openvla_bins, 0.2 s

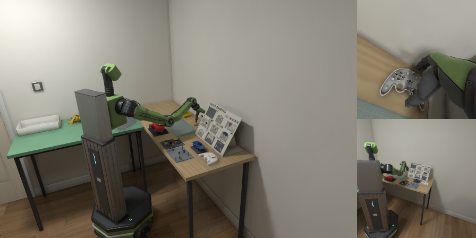R 206 12 2129, 2 93 37, 94 -14 32, 84, tips 15 -3 124, 24 96 125, 6 96 125, -10 40 66. Base. Camera 892, -4 -92 -38

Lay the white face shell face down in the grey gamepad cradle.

136 132 131 129 128 127 223 128 128 128 128 128 128 128 128 128 128 128 128 128 128 128
